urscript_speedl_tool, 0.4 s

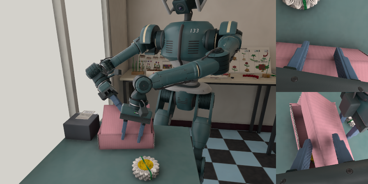R -74 302 696, 59 70 -40, -8 -45 -89, 40. L -32 372 581, -21 97 -12, -98 -21 4, 50. Base. Camera 431, -1 31 95, 100 2 0

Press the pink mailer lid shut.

speedl(in_tool([-0.034, -0.041, 0.042, 0.08, -0.02, 0.07]), a=5) # right
rq_move(162) # right
speedl(in_tool([0.000, 0.000, 0.000, 0.00, 0.00, 0.00]), a=5) # left
rq_move(139) # left
set_base([0.000, 0.000, 0.000])
